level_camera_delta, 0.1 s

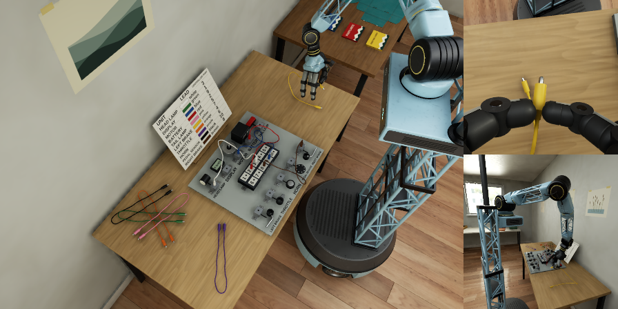R 445 1452 1310, 29 92 -27, -68 0 -73, 5, tips 0 -17 158, 30 94 176, 0 11 160, -30 95 176. Base. Camera 1657, 0 85 53, 100 0 0

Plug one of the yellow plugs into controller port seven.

R480456472513510503495t500515490i500501500m500476483r500499500 B500500500
